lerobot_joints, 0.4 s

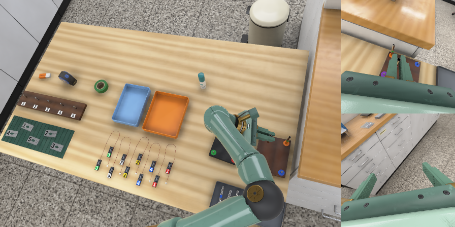R joints 15 67 47 142 -134 100 1, 472 -372 233, 85 14 -50, 13 -99 -6, 110. L joints 130 -6 110 109 -17 -129 96, 574 421 118, 71 -41 -57, -50 -87 1, 7. Torso joints 158. Camera 331 192 1042, -3 44 -90, 91 -35 -21
{"right_j1.pos": 14.8, "right_j2.pos": 66.8, "right_j3.pos": 47.0, "right_j4.pos": 142.1, "right_j5.pos": -134.2, "right_j6.pos": 99.8, "right_j7.pos": 1.3, "right_grip.pos": 100, "left_j1.pos": 130.4, "left_j2.pos": -5.8, "left_j3.pos": 110.4, "left_j4.pos": 109.2, "left_j5.pos": -17.4, "left_j6.pos": -128.6, "left_j7.pos": 96.2, "left_grip.pos": 6, "t1.pos": 157.6}

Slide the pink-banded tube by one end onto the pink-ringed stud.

{"right_j1.pos": 14.8, "right_j2.pos": 66.8, "right_j3.pos": 47.0, "right_j4.pos": 142.1, "right_j5.pos": -134.3, "right_j6.pos": 99.8, "right_j7.pos": 1.3, "right_grip.pos": 100, "left_j1.pos": 129.8, "left_j2.pos": -2.4, "left_j3.pos": 107.1, "left_j4.pos": 116.3, "left_j5.pos": -15.7, "left_j6.pos": -122.9, "left_j7.pos": 95.8, "left_grip.pos": 0, "t1.pos": 157.7}
